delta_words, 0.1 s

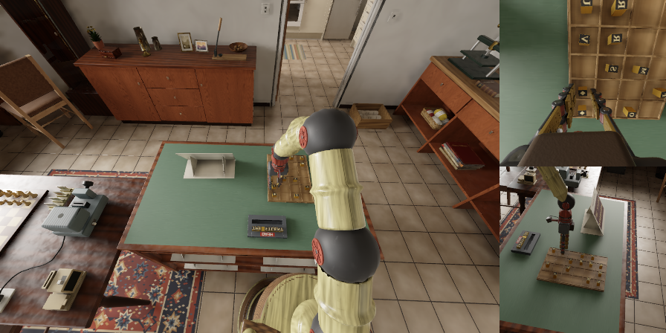R 137 891 535, 0 100 0, 100 0 3, 32. Base. Camera 941, 0 81 59, 100 0 0

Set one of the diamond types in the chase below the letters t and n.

R down 4 away 1 tipaway 0 B500500500
